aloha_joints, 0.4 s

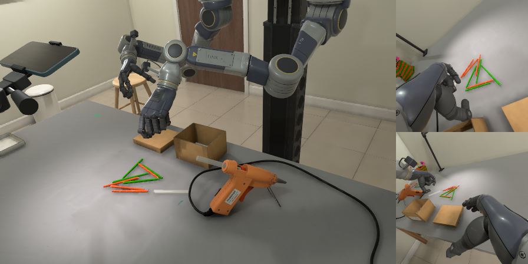R joints 91 42 -53 93 95 -91 5, 409 -342 142, -1 81 -59, 100 1 0, 96, tips 15 -12 123, 21 106 124, 4 107 126, -12 107 122, -28 104 102. L joints -6 73 -65 61 29 -84 63, 612 -78 109, 2 -1 -100, -100 -6 -2, 24, tips 16 -18 108, 17 -72 108, 6 -43 74, -10 -40 66, -21 -39 59. Torso joints 470. Camera 1135 519 551, -66 -56 -50, -60 79 -9
[-0.113, 1.272, -1.140, 1.066, 0.500, -1.465, 1.092, 0.25, 0.016, -0.018, 0.108, 0.017, -0.072, 0.108, 0.006, -0.043, 0.074, -0.010, -0.040, 0.066, -0.021, -0.039, 0.059, 1.593, 0.724, -0.917, 1.618, 1.660, -1.594, 0.092, 1.00, 0.015, -0.012, 0.123, 0.021, 0.106, 0.124, 0.004, 0.107, 0.126, -0.012, 0.107, 0.122, -0.028, 0.104, 0.102, 0.470]

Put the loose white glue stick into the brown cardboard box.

[-0.082, 1.297, -1.157, 0.857, 0.499, -1.379, 0.935, 0.14, 0.016, -0.024, 0.105, 0.018, -0.066, 0.106, 0.006, -0.043, 0.073, -0.010, -0.041, 0.065, -0.021, -0.038, 0.059, 1.593, 0.725, -0.916, 1.618, 1.661, -1.595, 0.093, 1.00, 0.015, -0.013, 0.123, 0.021, 0.106, 0.124, 0.004, 0.107, 0.126, -0.012, 0.106, 0.122, -0.028, 0.105, 0.102, 0.470]
